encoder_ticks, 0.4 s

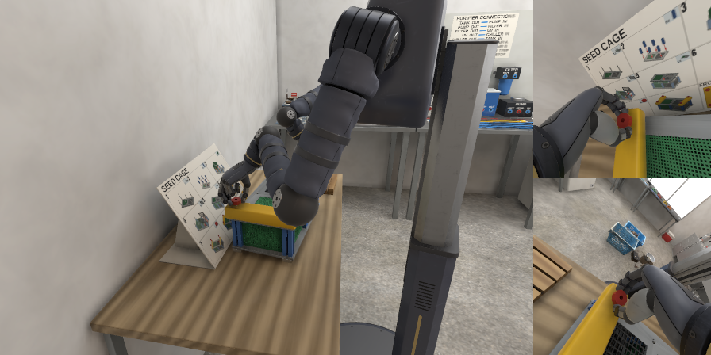R joints 53 45 -90 104 85 -98 -135, 314 -235 183, 0 0 -100, -96 -28 0, 24, tips 14 27 124, 24 66 126, 6 66 125, -9 41 58, -21 40 52. L joints 15 19 -50 109 -14 -99 81, 445 122 184, 0 0 -100, -83 -56 0, 24, tips 15 -26 124, 24 -65 125, 6 -65 125, -10 -41 58, -21 -40 52. Torso joints 909. Base. Camera -69 875 647, 43 -81 -40, -89 -46 -3
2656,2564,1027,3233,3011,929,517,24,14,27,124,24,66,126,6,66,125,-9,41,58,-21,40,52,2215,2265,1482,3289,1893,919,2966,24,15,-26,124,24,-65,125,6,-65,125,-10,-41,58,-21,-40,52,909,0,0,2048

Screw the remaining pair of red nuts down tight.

2561,2690,1150,3231,3143,1151,822,9,16,37,121,23,58,124,6,60,123,-10,42,57,-21,40,52,2282,2500,1410,3351,2193,1321,2579,9,15,-38,121,23,-59,124,6,-59,123,-10,-41,57,-21,-41,52,909,0,0,2048
